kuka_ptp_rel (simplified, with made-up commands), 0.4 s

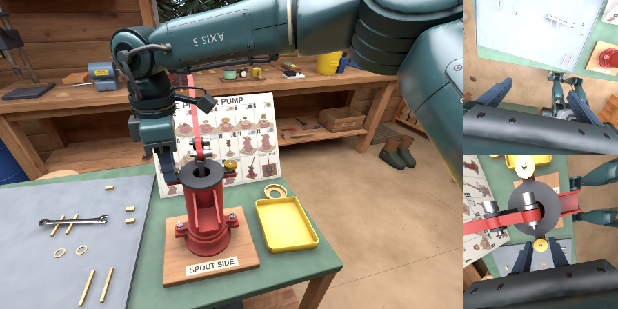R joints 124 2 -115 77 -51 79 150, 457 37 247, 0 -1 -100, -100 -5 0, 33. L joints 0 127 23 98 130 -103 20, 346 388 397, 0 0 -100, 0 -100 0, 110. Torso joints 409. Base. Head -11 34. Camera 116 -18 505, 81 -16 -57, -20 -98 0

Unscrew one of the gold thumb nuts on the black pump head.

R: PTP_REL {A1 0.00, A2 -0.01, A3 0.00, A4 0.01, A5 0.01, A6 -0.01, A7 0.05}
R: GRIP(20.9)
